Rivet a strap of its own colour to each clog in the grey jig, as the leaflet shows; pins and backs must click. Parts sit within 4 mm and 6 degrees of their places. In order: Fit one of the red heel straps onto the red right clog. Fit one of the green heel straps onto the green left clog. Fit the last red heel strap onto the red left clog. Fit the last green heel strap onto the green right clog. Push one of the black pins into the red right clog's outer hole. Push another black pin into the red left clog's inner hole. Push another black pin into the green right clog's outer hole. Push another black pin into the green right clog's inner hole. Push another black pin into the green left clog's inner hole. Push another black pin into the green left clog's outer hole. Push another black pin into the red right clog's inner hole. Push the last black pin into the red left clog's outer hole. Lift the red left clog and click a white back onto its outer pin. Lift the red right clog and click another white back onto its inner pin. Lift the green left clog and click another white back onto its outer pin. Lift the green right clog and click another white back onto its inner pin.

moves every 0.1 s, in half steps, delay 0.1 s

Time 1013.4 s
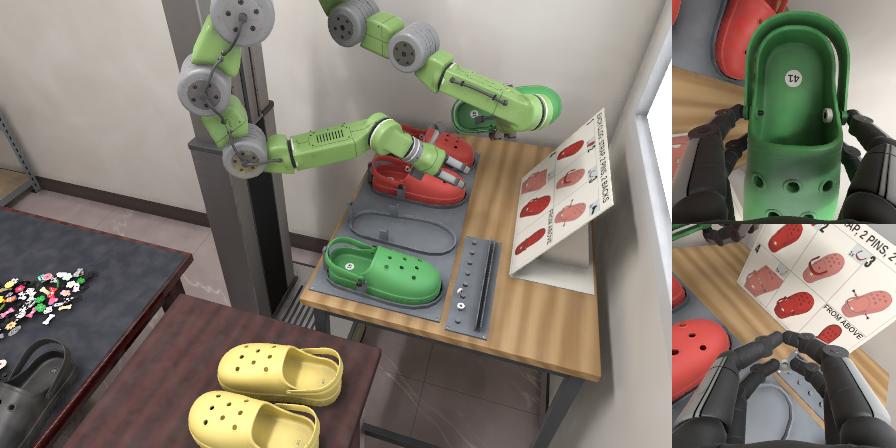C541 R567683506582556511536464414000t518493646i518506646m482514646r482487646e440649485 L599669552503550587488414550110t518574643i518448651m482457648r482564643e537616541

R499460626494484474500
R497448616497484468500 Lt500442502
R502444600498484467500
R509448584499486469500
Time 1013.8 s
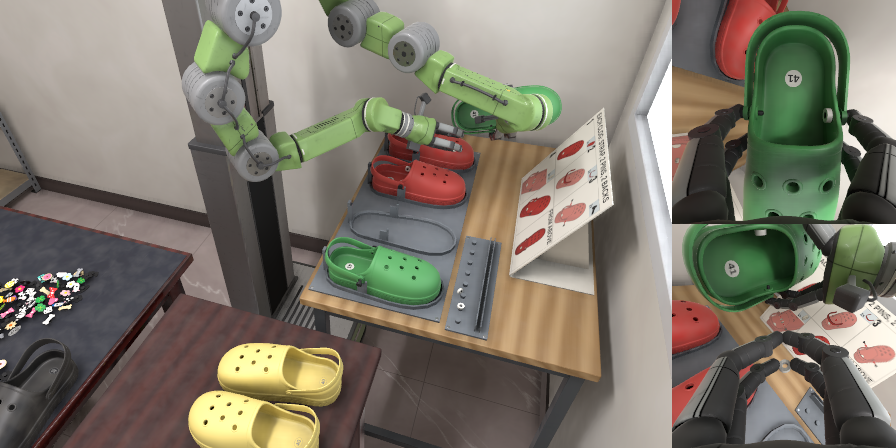C541 R568673532590540518537453420000t518493646i518506646m482514646r482487646e444651483 L599669552503550587488414550110t518574643i518448651m482457648r482564643e537616541

R521460563501490475500 Li500573476
R533474547501494482500
R544490532
R550502525
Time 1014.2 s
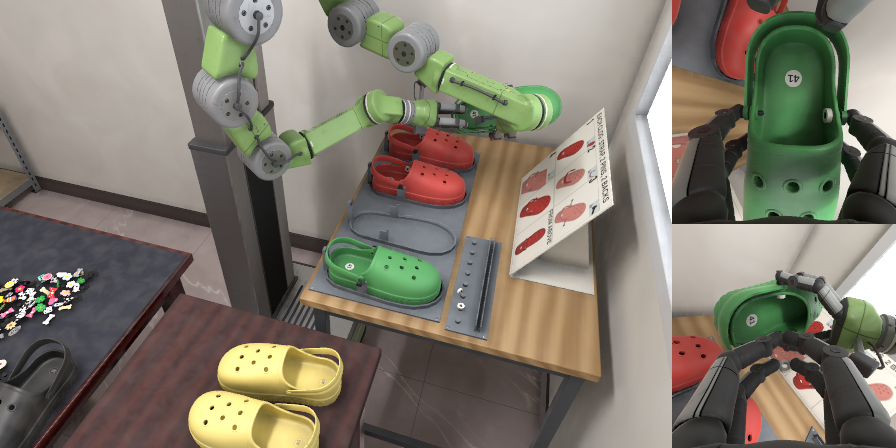C541 R574666545594525524533447422000t518493646i518506646m482514646r482487646e450652486 L599669552503550587488414550110t518574643i518448651m482457648r482564643e537616541

R546508520t500502498
R538506518i500497498
R528504512
R517502507t500502499
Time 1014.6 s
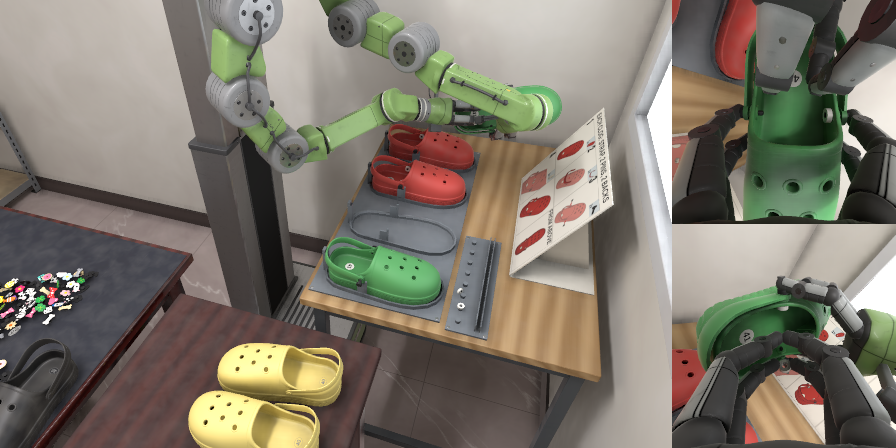C541 R584667549594525524533447422000t518492646i518505646m482514646r482487646e459652492 L599669552503550587488414550110t518574643i518448651m482457648r482564643e537616541

R507500504
hold
hold
hold
hold
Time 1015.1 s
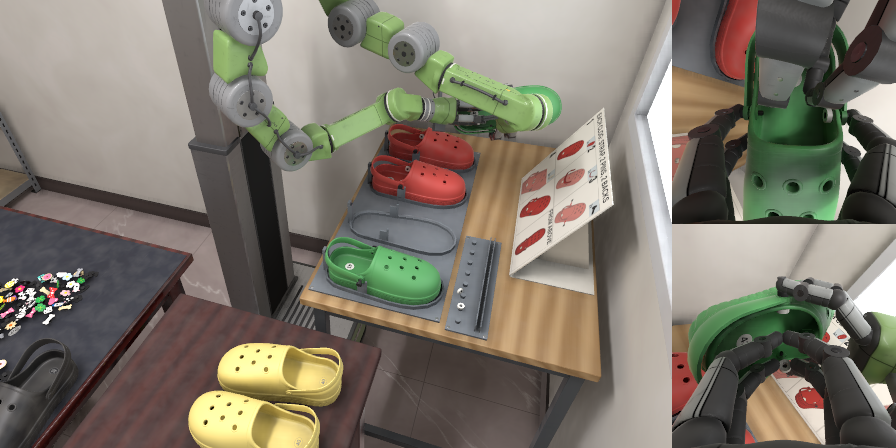C541 R586667550594525524534447422000t518492645i518506646m482514646r482487646e461652494 L599669552503550587488414550110t518574643i518448651m482457648r482564643e537616541

hold
R496500500
R494500499
Ri500496499
hold
Lt500443502
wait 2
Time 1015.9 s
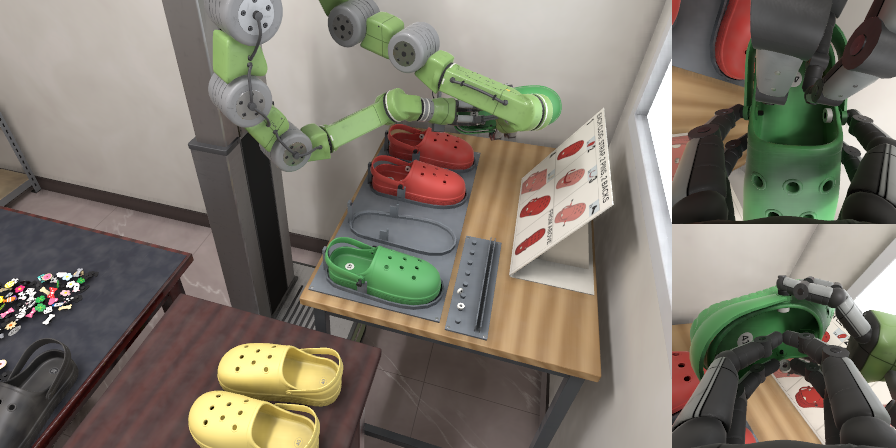C541 R585668550594525524534447422000t518492646i518505646m482514646r482487646e461652493 L599669552503550587488414550110t518574643i518448651m482457648r482564643e537616541

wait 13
Li500574476
hold
hold
hold
hold
hold
hold
hold
R505500503
R514502508
R521502512
R523502513501500498500
R522504510t500503499i500495498m500492498r500507498 Lt500444502
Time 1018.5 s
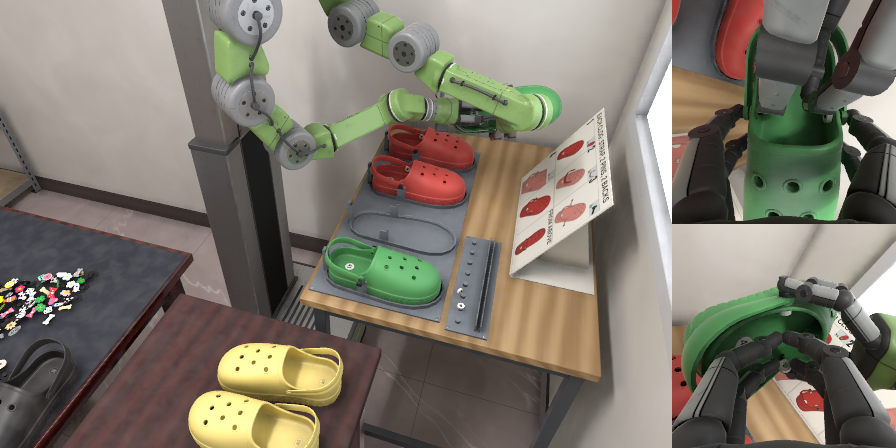C541 R588668551594525524534447422000t518492646i518505646m482514646r482487646e464652495 L599669552503550587488414550110t518574643i518448651m482457648r482564643e537616541

R517504510t500505498i500493497m500490497r500509497
R514500508t500503499i500495498m500492498r500508498
R509502505i500496498m500494498r500507498
R506502501i500495498m500492497r500508497
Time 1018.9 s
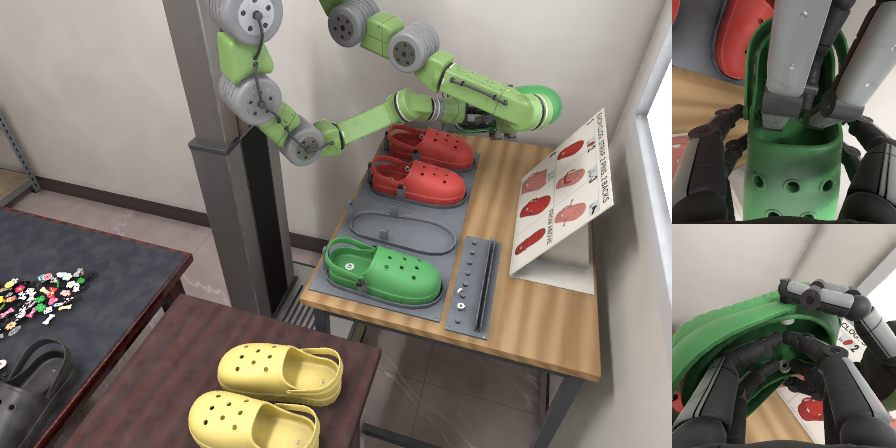C541 R593669553594524524533447422000t518493646i518505646m482513647r482487647e468651497 L599669552503550587488414550110t519574643i518448651m482457648r482564643e536616541

R503504499t500502499i500496498m500494497r500507497
R501504498i500497499m500495498r500506498
R499504497t500501499
hold
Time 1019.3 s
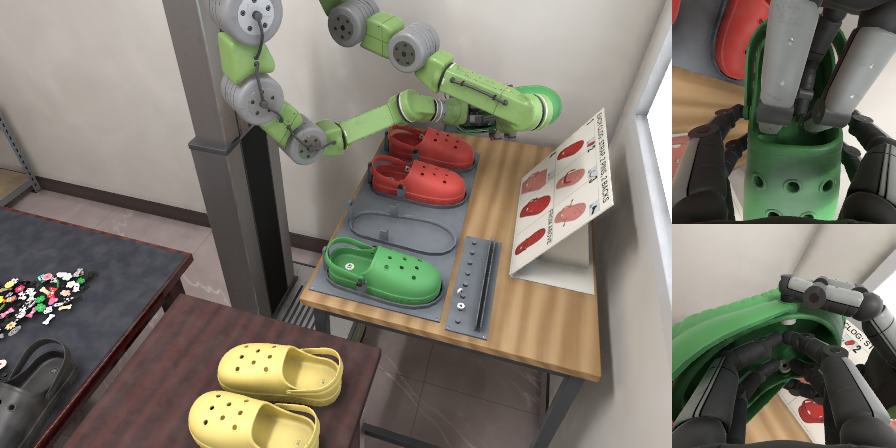C541 R594670553594524524533447422000t518492646i518505646m482514646r482487647e469651498 L599669552503550587488414550110t519574643i518448651m482457648r482564643e537616541

R497500498
Rt500502499
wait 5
Rt500499500i500501499m500497499r500503498
Rt500493500i500509500m500501499r500499499
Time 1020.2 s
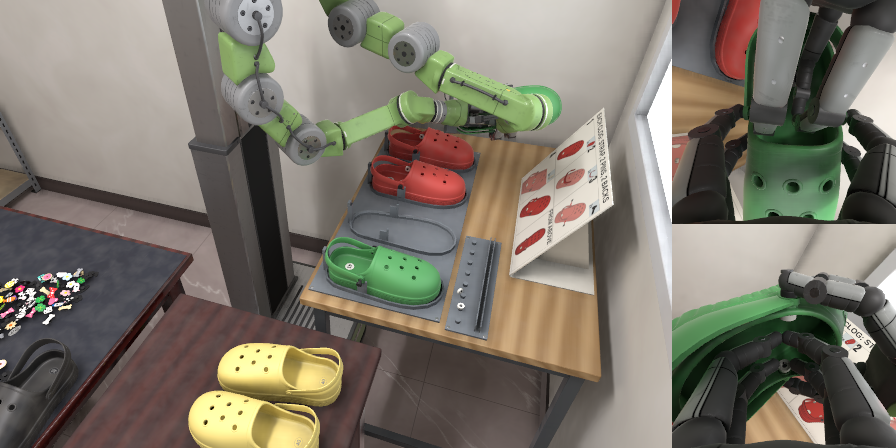C541 R594671553594524524533447422000t518492645i518505646m482514646r482487647e469651498 L599669552503550587488414550110t519574643i518448651m482457648r482564643e537616541

Rt500490501i500514501m500504500r500496500
Rt500491501r500496500
hold
Ri500503500
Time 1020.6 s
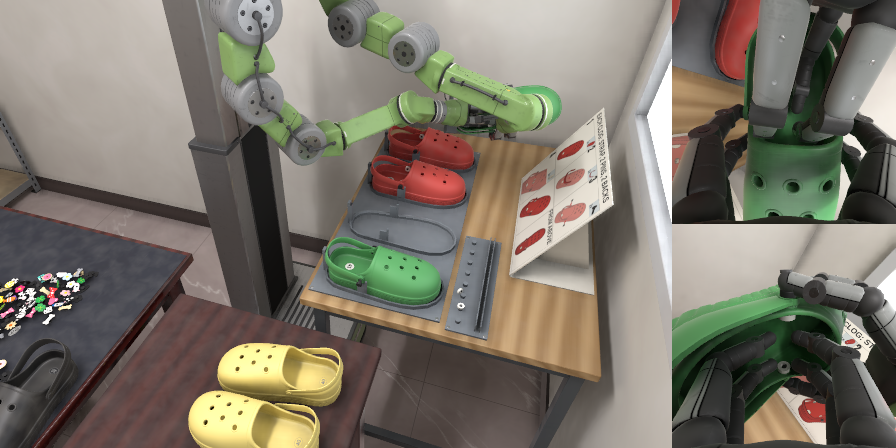C541 R594671553594524524533447422017t518484646i518517647m482516646r482483647e469651498 L599669552503550587488414550110t519574643i518448651m482457648r482564643e537616541

R497500501
Rm500502501
Ri500499500
Rt501497502m500502501
R498496503t501496502
R497490505m500502500
R498486508
R498486508t500495501 Lt500445502
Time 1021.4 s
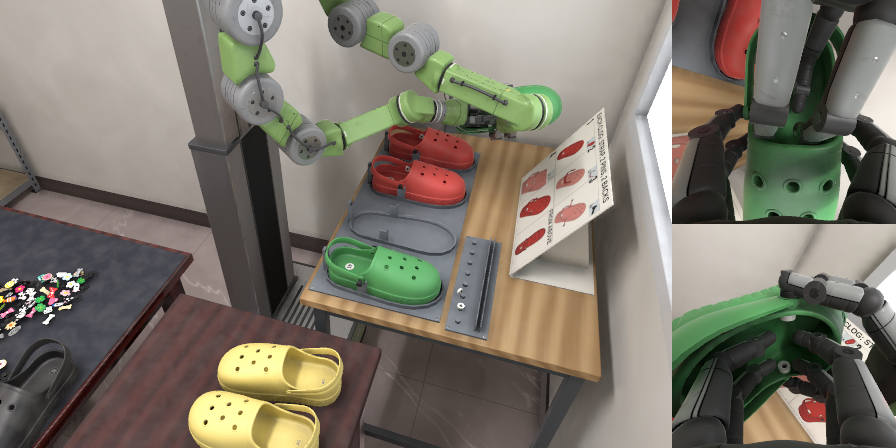C541 R594670553594524524533447422018t519484646i518518647m482518647r482482647e469651498 L599669552503550587488414550110t519574643i518448651m482457648r482564643e536617541

hold
Rt500495501
hold
Rt500501501i500497500m500499501r500503500
Rt500504500i500495500m500496500r500505500 Li501574476
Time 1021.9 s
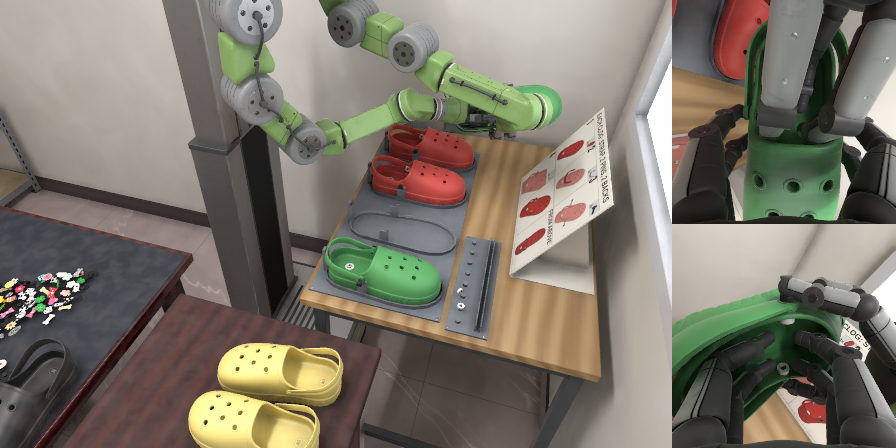C541 R594669554594524524533447422018t519483647i518517647m482517646r482482647e469651498 L599669552503550587489414550110t519574643i518448651m482457648r482564643e536617541

Rt500505500 Li501574476
Rt500506500i500495500m500495500r500505500 Li501574476
R498496503t500505500i500495500m500495500r500505500
Rt500505500i500495500m500495500r500505500
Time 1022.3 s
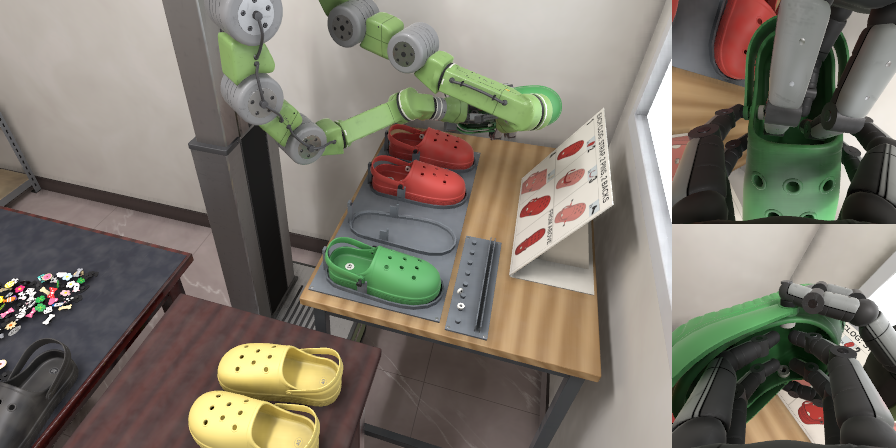C541 R594669554594524524533447422007t519489647i518512647m482513647r482487647e469651498 L599669552503550587489414550110t519574643i518448651m482457648r482564643e536617541

Rt500505500i500495500m500495500r500505500
Rt500504500i500495500m500495500r500505500
Ri500495500m500495500r500505500
R498500499t500504498i500494498m500495498r500505498
R499504495t500505498i500493497m500494497r500506497
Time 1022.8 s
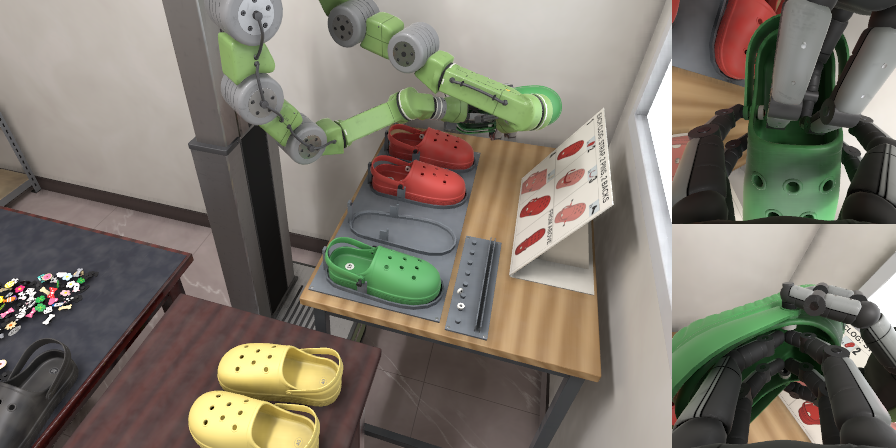C541 R594669554594524524533447422000t519494647i518508648m482507647r482493647e469651498 L599669552503550587489414550110t519574643i518448651m482457648r482564643e536617541

R500506493r500506497 L496494502i501574475
R500508493t500505498i500493497 L495490504i501574475
R499508495 L497488505i501574475
R498510492 L497488505i501575475m501565469r501421478
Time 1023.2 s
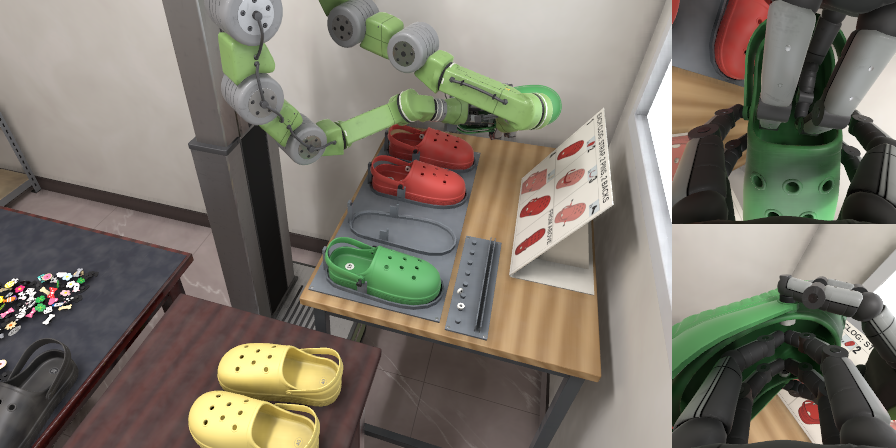C541 R594670554594524524533448422000t519495647i518507647m482506646r482495646e469651498 L599669552503550586488414550110t519574644i518448651m482456648r482563644e536617541

R497514489499500502500i500494497m500497498r500504498 L499484506i501576475m501566469r501422478
R495518488m500497499r500503498 L498484508i501577475
R495522488t500504498m500498499 L499482509i501578475m501567471r501424477
R496524486m500499499r500502499 L499480509t499449500m501569471r501425476
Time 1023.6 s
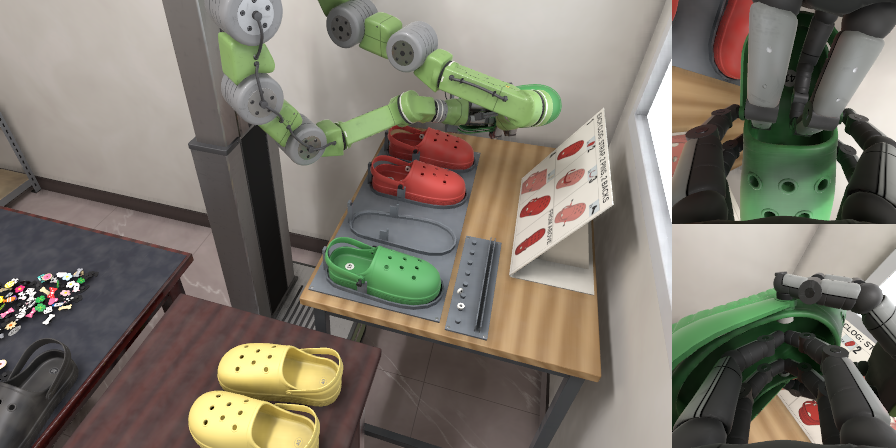C541 R594670553594523525534448422000t519495647i518507647m482505645r482495646e469651498 L599668553503551586488415551110t519569645i518443651m482452648r482559645e536616542

R495526485r500501499 L501478510t500442497i500576480m500569471r500425474
R493530484i500495498m500499499 L500478512m500571470r500426473
R494532483m500499499r500500499 L500478512i500579481m500573471r500428473
R494534483m500499499 L501476510t500448494
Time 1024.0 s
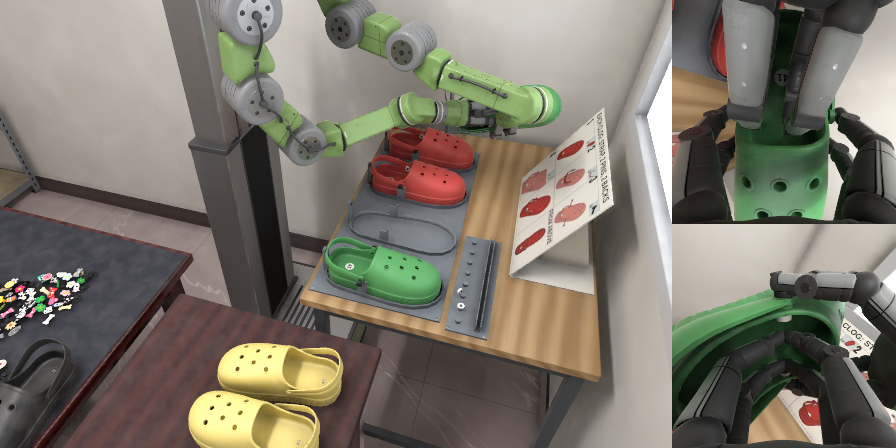C541 R594670553594522525533448421000t519495647i518507647m482506645r482495645e469651498 L599666554503551586487415551110t519560648i518435648m482444646r482550647e535616543

R492536482t500503498m500499499 L503476511i500583483
R492538482 L502474513504502500500i500585485m500579473
R492538482m500499500 Li500586486r500436472
Li500587487
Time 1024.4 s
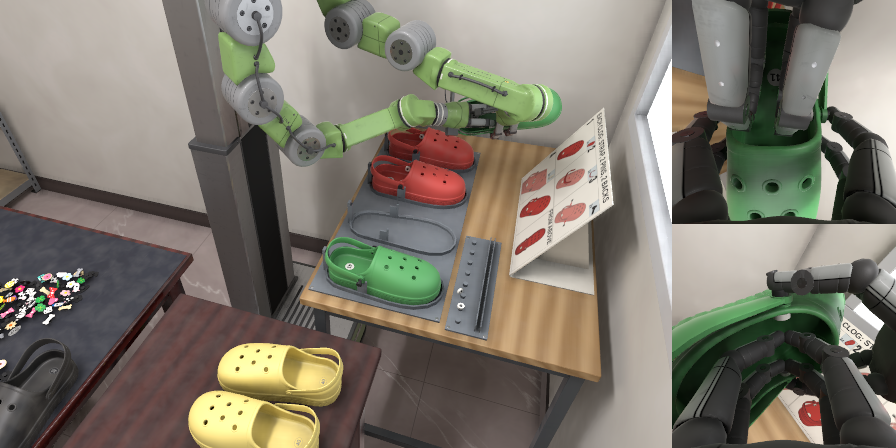C541 R595671552594522525533448421000t519494646i518507647m482507645r482494645e469651497 L599665554503551586487415551110t519553649i518427645m482436644r482543648e535616543

Rm500499500r500499500 Lm500583475
Rm500500499 Li500588488
Ri500496498m500500499
Rm500501500
R490532485t500503498
R493524489m500500501
R494514494
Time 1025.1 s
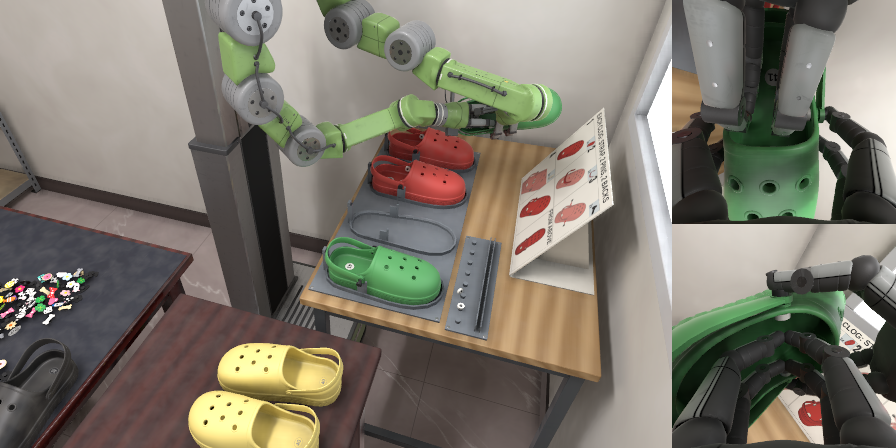C541 R595671552594522525533448421000t519494646i518507647m482507644r482494644e469651497 L599665554503550586487414550110t519551650i518426644m482435643r482541648e535616543

R494506499i500496498
R494498503
R494490506
R490484506t500502499
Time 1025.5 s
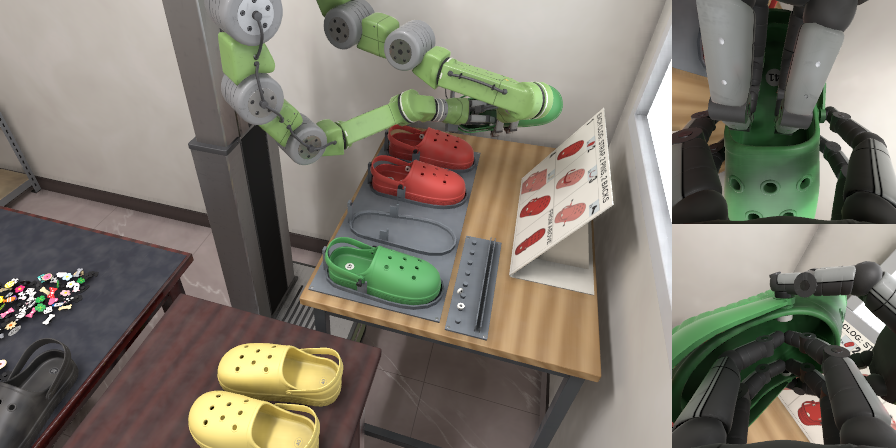C541 R595669553594524524534447422000t519494646i518507646m482508645r482494644e469651498 L599663555503550587488414550110t519552650i518426645m482435644r482542648e534616544

R485482503m500498499 Lm500582476
R477484496r500501500 Li500586488
R465486489m500498499
R450488483
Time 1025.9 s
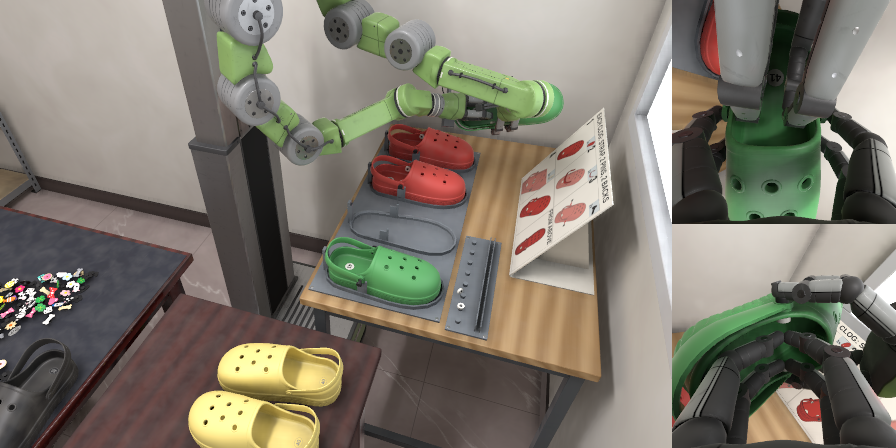C541 R591666553594525524534448422000t519494646i518507646m482508645r482493645e467651497 L599663556503549587488414550110t519553649i518427645m482436644r482543648e535616544

R440486477 Li500585488
R434488471t500501499i500498499m500499500r500501500
R429490466503502499500t500494500i500505500m500506501r500494501
R436500454504504500500t500487501i500512501m500512502r500487502
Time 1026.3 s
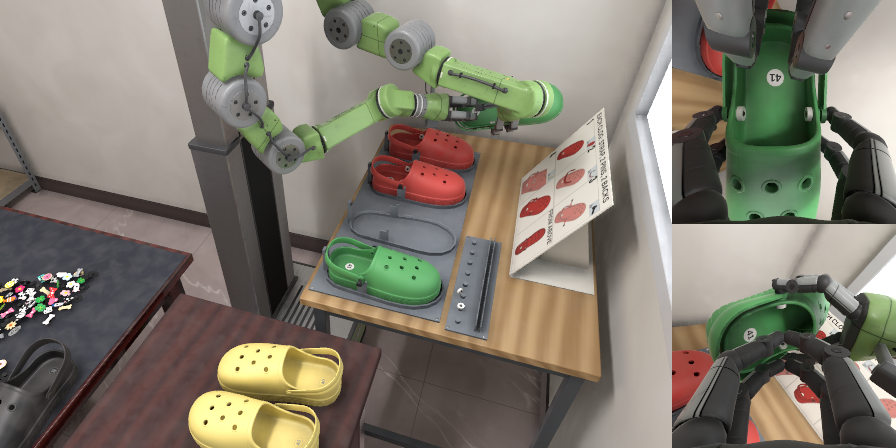C541 R578664548594525524534448422000t519493646i518507646m482508645r482493645e457652491 L599663556503549587488414549110t519553649i518427645m482436644r482543648e535616544

R451510437508508502500t500486501i500514501m500513502r500486502
R472524417513514505500m500509501r500490501
R491538400518518506500t500496500i500505500m500504500
R500546389521524508500t500500499r500499500 L488504489492500502500
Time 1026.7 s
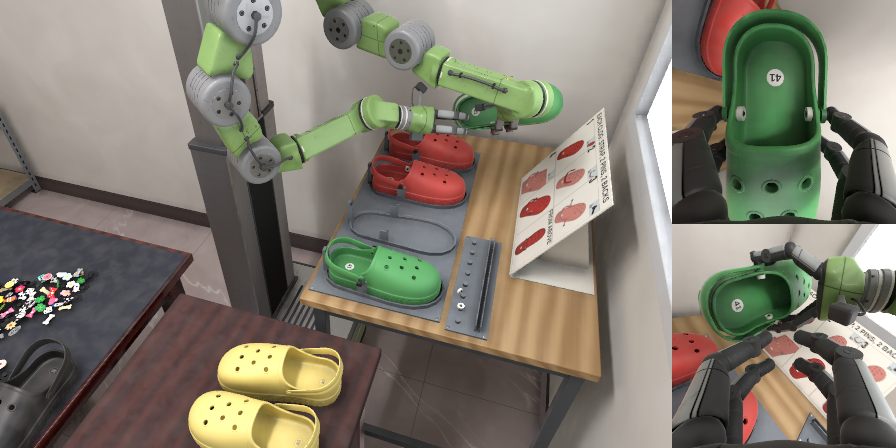C541 R570667533595526519530455416024t519479647i518520647m482520647r482480647e445652483 L599663555503549587488414549110t519553649i518427645m482436644r482543648e535616544

R499548382525530512500t500501500i500499500m500499500 L469516470477502503500
R497550378527534513500t500501500r500501500 L445526452465504505500
R490548377529536514500m500499500 L424534440456506509500
R485548378528538516500t500501500r500501500 L409536434453508514500
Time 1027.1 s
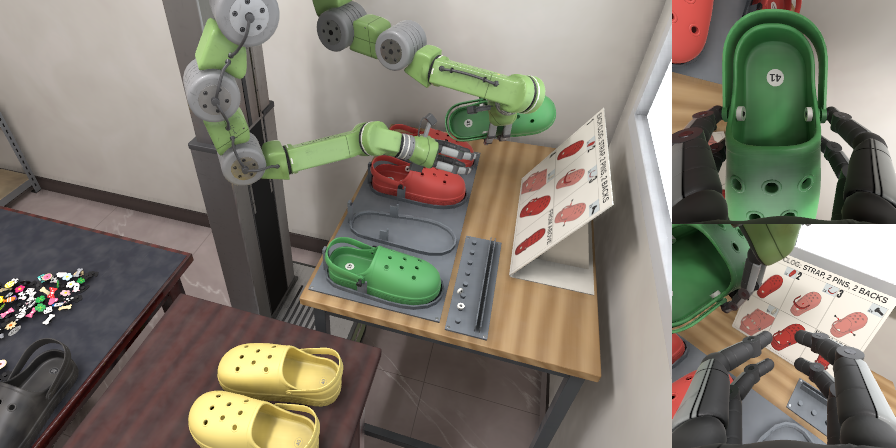C541 R570678507595532505513474404024t519480646i518520647m482520647r482480647e437652482 L592667547503565576492424565110t519553649i518427645m482436644r482543648e529617545

R483546377526542519500r500501500 L397536431453510517500
R481548376523544520500t500501500i500499500m500499500r500501500 L391536433457510519500
R481550376523544520500 L388536433462512522500
R482552379521544519500 L388538433467514525500t500455493
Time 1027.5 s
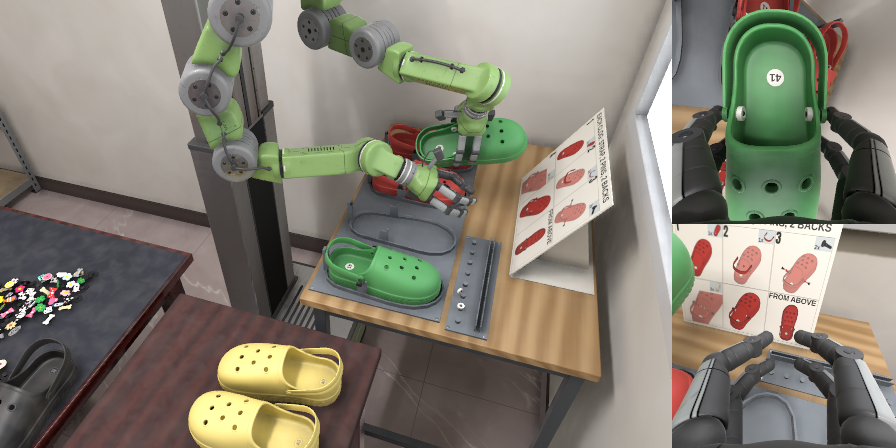C541 R566689480588546485487493401022t519481646i518519647m482519647r482481647e434652485 L570676532499586551506450586110t519553649i518427645m482436644r482543648e515618551

R484552380517544519500 L387540432471512527500i500584489
R486554381514544520500 L389542432472512528500
R488556380511544520500 L393546429474512529500
R492552387510538519500 L403546432479510529500
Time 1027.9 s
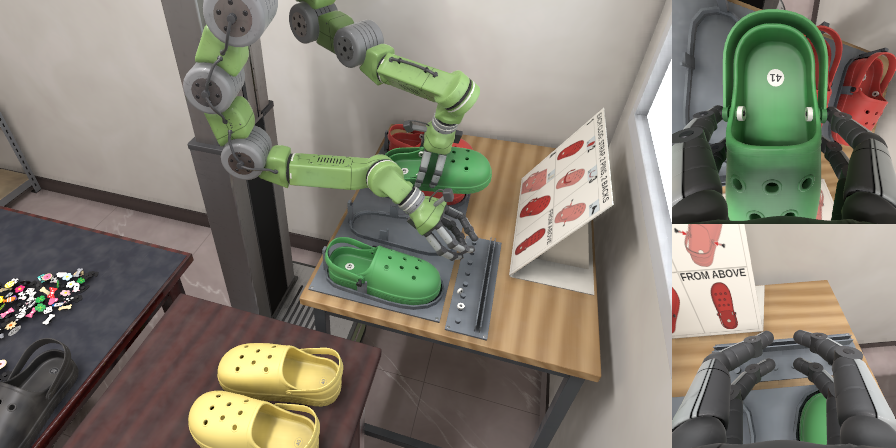C541 R563701454573560467457502410021t519481646i518519647m482519647r482481647e440652488 L546685517487594532523471593110t519553649i518428645m482437644r482544648e505619555

R493546401507532516500 L415542439482508527500
R496538424505526512500 L436534451485506522500
R498524448501518510500 L455524467489504515500
R498512471499510506500 L474514481492500509500
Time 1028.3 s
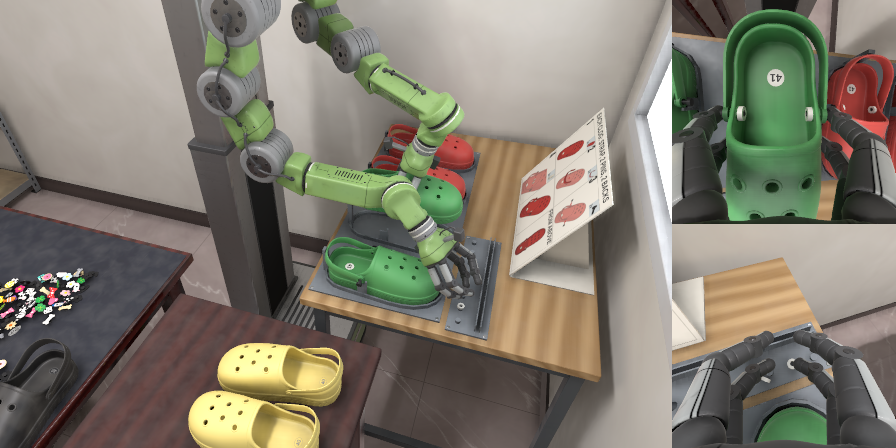C541 R561711434558568456439501421021t519481646i518519647m482519647r482481647e452653486 L530694505472593523532486594110t519553650i518428645m482437644r482544648e503621553

L488504493
Lt500454492r500437471
Li500583489
hold
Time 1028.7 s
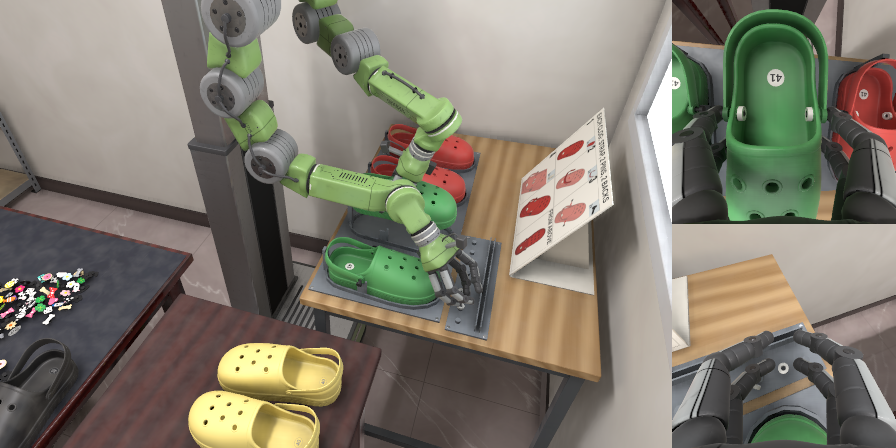C541 R561712432556569454437500423021t519481646i518519647m482519647r482481647e454653485 L528695503470593520532490594110t519553649i518428645m482437644r482544648e503622552

R500498500
hold
hold
L501502503503504499500
L501504505505508499500
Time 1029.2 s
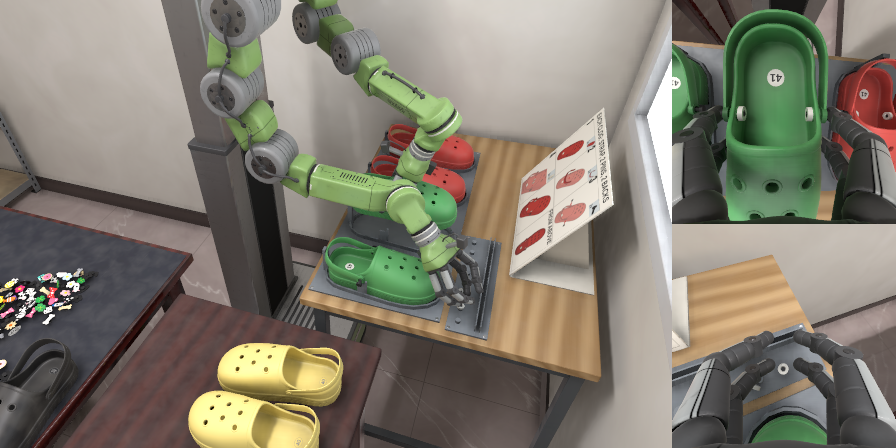C541 R561712431556569454437500423021t519481646i518519647m482519647r482481647e454653485 L528695502470593520532490594110t519553649i518428645m482437644r482544648e503622552

L502508504503506499500
L501514503
L499522502i500582489
L499524502
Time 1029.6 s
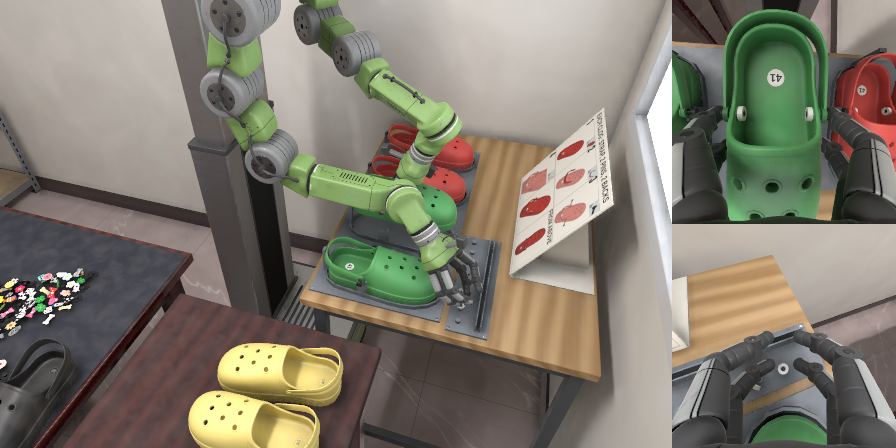C541 R561712431556569454437500422021t519481646i518519647m482519647r482481647e454653485 L528697503471593524535487593110t519553649i518428645m482437644r482544648e503623550

L496520502
L496516502m500580476
L496510502
L497504501
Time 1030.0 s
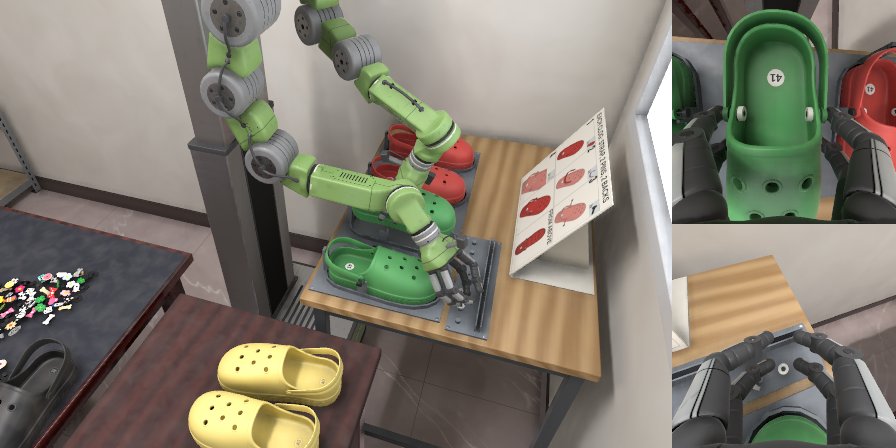C541 R561712431556569454437500422021t519481646i518519647m482519647r482481647e454653485 L528702503471593524535487593110t519554649i518428645m482437644r482544648e503625550

L497502498
L495500497
Li499582490
R499498502 L497500498497500501500i499581490m500579477r500435472
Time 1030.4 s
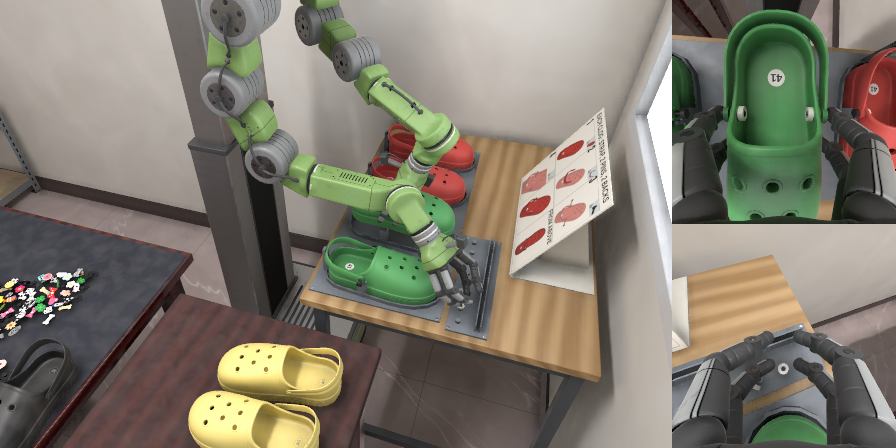C541 R561712431556569454437500422021t519481646i518519647m482519647r482481647e454653485 L528703503471593524535487593110t519554649i518429646m482438644r482545648e503626550

L496502500r500435472
L497504501495500501500t500452493i499580490r500435471
L498506503492500502500i499579490m500577477r500434471
L498508503491500504500i499579490
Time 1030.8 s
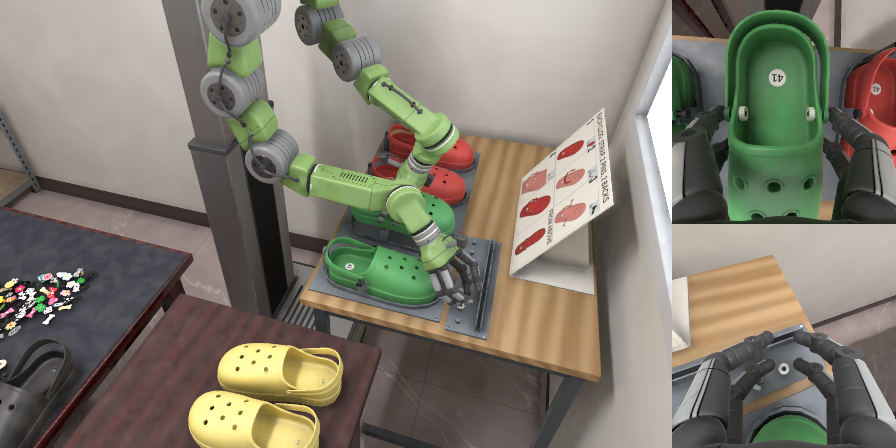C541 R561712432556569454437500422021t519481646i518519647m482519647r482481647e454653485 L528703503471593522535489593110t519555649i518430646m482439644r482546648e503626550

L500508504491500504500i499579490
L500510504492500502500t500451492
L499506502495502501500i499578490
Li499578490
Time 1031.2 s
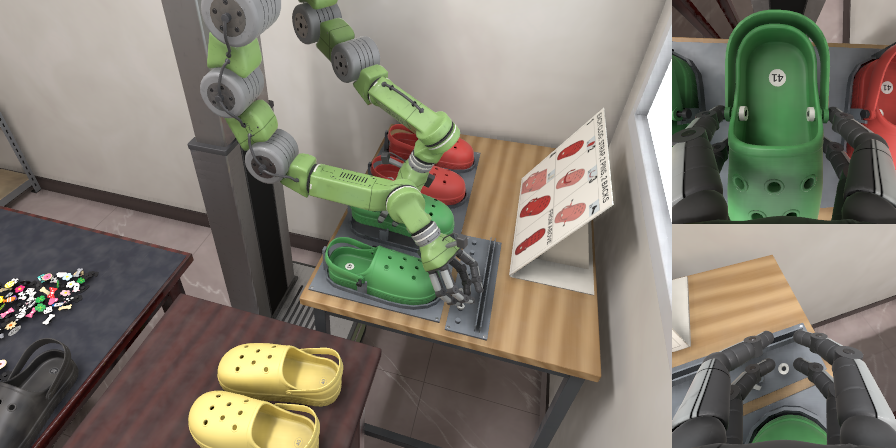C541 R561712432556569454437500422021t519481646i518519647m482519647r482481647e454653485 L528705503468594516535496594110t519555649i518430646m482439644r482546648e503628553

Li499578490
Li499578490
Li499578490
L497500501i499578490
L499506502496500500500i499578490
L500512504494500499500i499578490m499577477
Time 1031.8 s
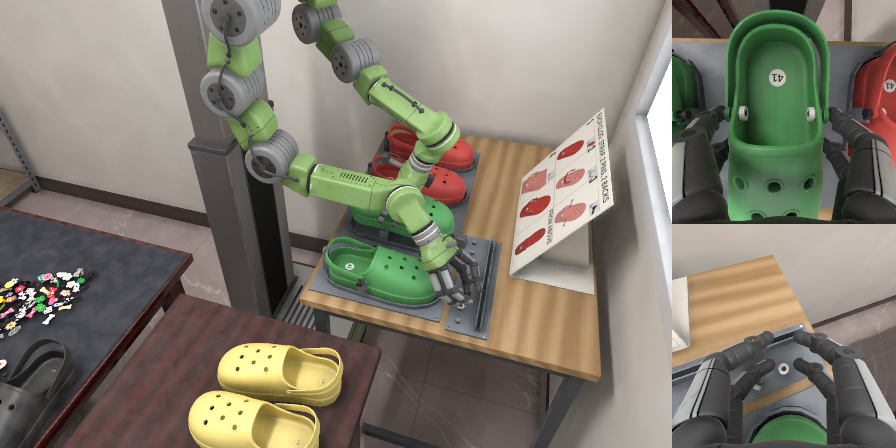C541 R561712432556569454437500422021t519481646i518519647m482519647r482481647e454653485 L528706503468594516536497593110t519555649i518430646m482439644r482546648e503628554

L501518503495498497500m499577477
L503520502496500495500m499577477
L503520502i499577490m499577477
L501520503498500496500i499577491m499577477r499434471
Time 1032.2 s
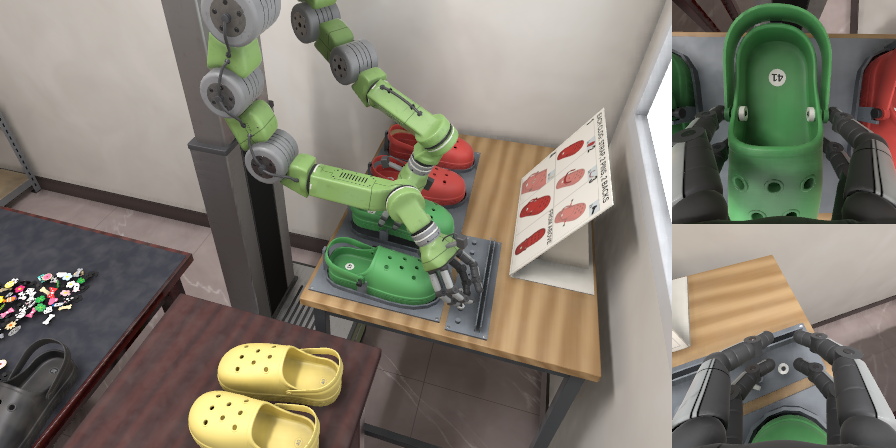C541 R561712431556569454437500423021t519481646i518519647m482519647r482481647e454653485 L528709504470595512536499593110t519555649i518430646m482439644r482545648e502631555

L499518502i499577491m499577477r499434471
L499516502i499577491m499577477r499434471
L499512502502500501500i499577491m499577477r499434471
L499508502502500504500i499577491m499577477r499434471
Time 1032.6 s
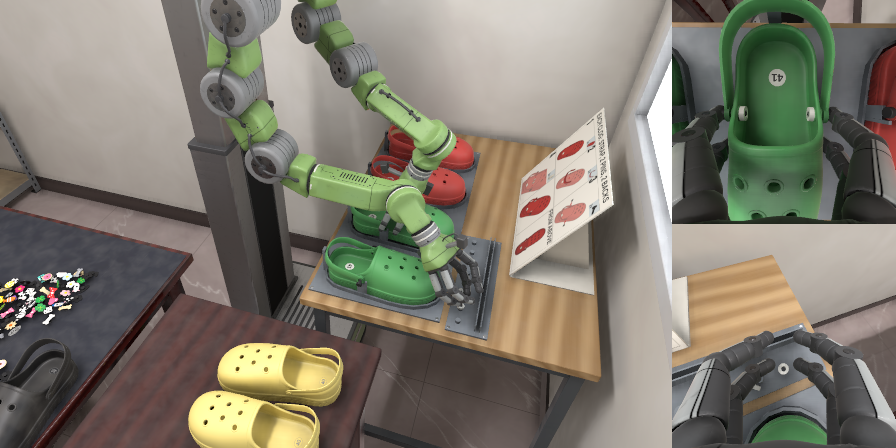C541 R561712431556569454437500422021t519481646i518519647m482519647r482481647e454653484 L529714504471595511536500593110t519555649i518430646m482439644r482545648e502633555

L500506500501500505500i499577491m499577477r499434471
Lt500461497i499560500m499562490r499446483
L500502500499500502500t500487501i500520505m500522502r500480499
L499502502t500501500i500499500m500499500r500500501
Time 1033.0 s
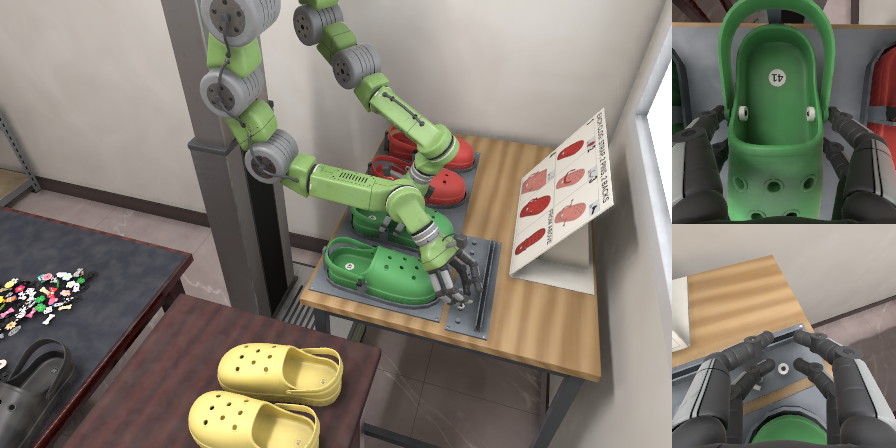C541 R561712431556569454437500422021t519481646i518519647m482519647r482481647e454653485 L529715504468594513535499594109t519555649i518430646m482439644r482546648e504632553

Lt500501500i500499500m500499500r500501500
Lt500501500i500499500m500498500r500501500
Lt500501500i500499501m500499500r500501500
Lt500506500i500497500m500495501r500507500
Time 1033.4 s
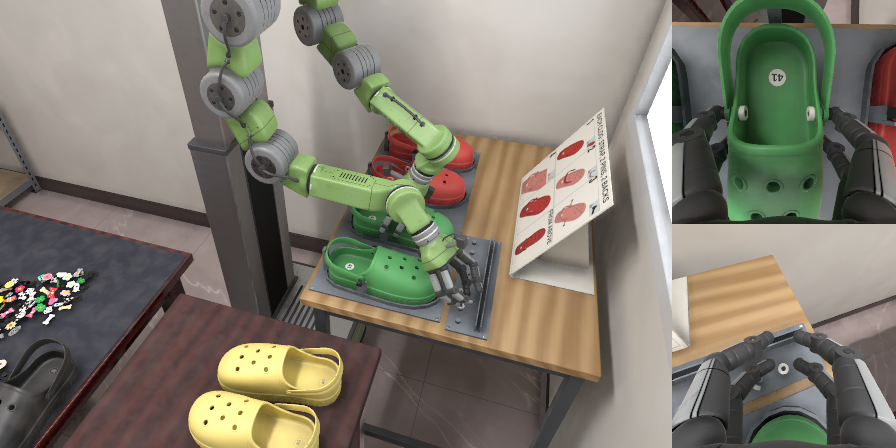C541 R561712431556569454437500422021t519481646i518519647m482519647r482481647e455653484 L529715504467594513535499594116t519558649i518426645m482436644r482549648e504633553

Lt499513498i500491496m500492501r500522499
Lt499517497i500485491m500489501r500526498
Lt500512497i500489493r500520497
Lt500506498i500496497
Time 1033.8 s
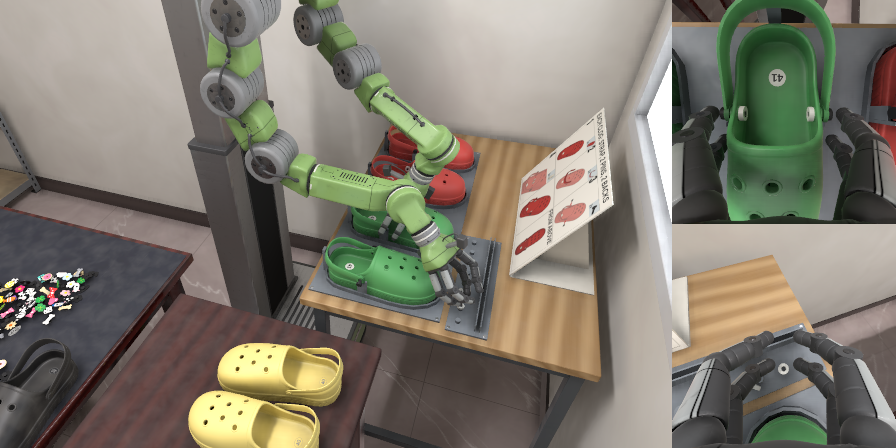C541 R561712431556569454437500422021t519481646i518519647m482519647r482481647e454653485 L529715504467594513535500593126t518570648i518418642m482427645r482566648e504633553

Li500502501
Li500504503
Li500505503m500501500
Li500505503
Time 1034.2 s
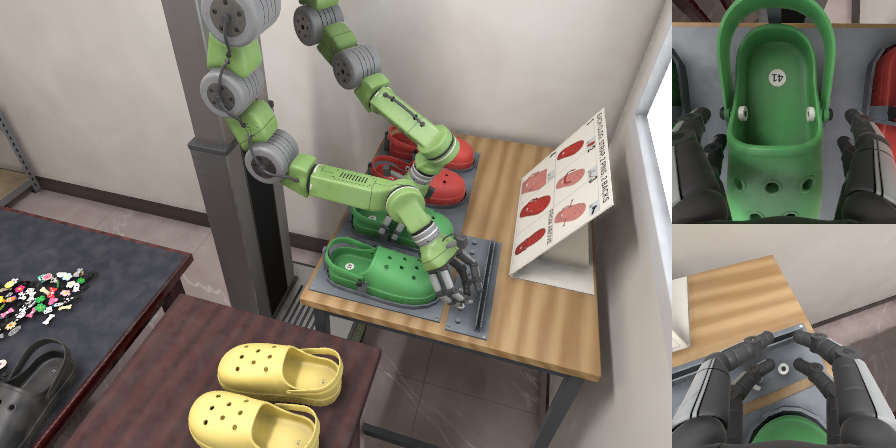C541 R561712431556569454437500422021t519481646i518519647m482519647r482481647e454653485 L529715504467594513536500593126t518576646i518414640m482423645r482575646e504633553

Li500505503
Li500505503
R499500502 Li500505503
R499508502 Li500504502
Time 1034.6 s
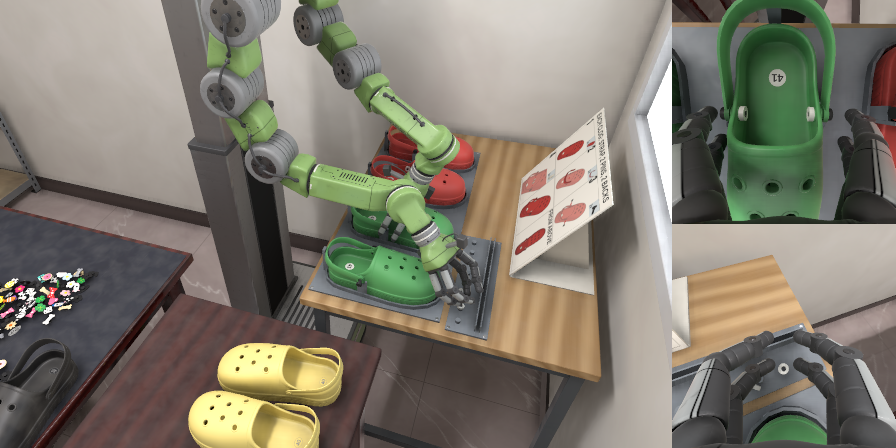C541 R561712431556569454437500422021t519481646i518519647m482519647r482481647e454653485 L529715504467594513536500593126t518576646i518420643m482424645r482576646e504633553

R498518503
R498524503502502501500
R500524504
R501520503
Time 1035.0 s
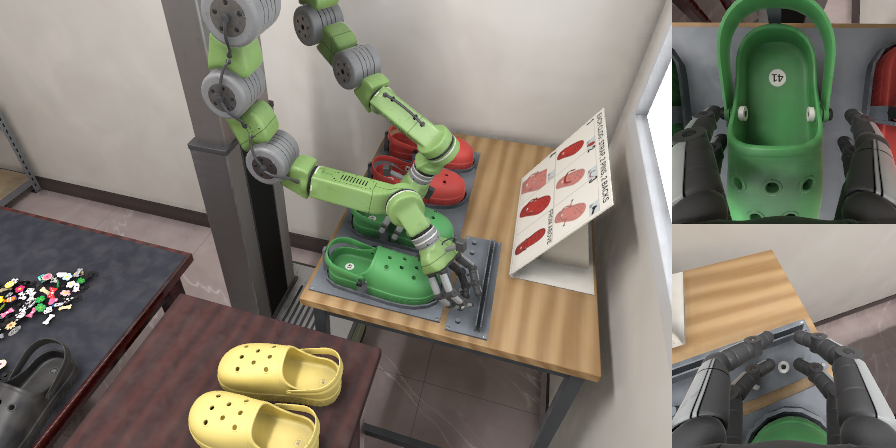C541 R561715432555570454436500423021t519481646i518519647m482519647r482481647e455654484 L529715504467594513536500593126t518576646i518423645m482424645r482576646e504633553

R499516502
R497510501
hold
R499502502
